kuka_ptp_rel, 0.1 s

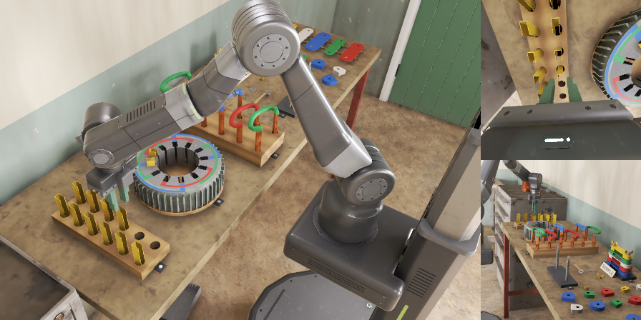R joints -43 44 74 0 63 42, 513 336 124, 0 0 -100, 2 -100 0, 24. Torso joints 431. Base. Camera -65 776 891, 37 -64 -67, -84 -54 5

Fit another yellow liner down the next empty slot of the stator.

PTP_REL {A1 -0.16, A2 0.79, A3 0.40, A4 -0.21, A5 -1.03, A6 0.57}
GRIP(18.1)
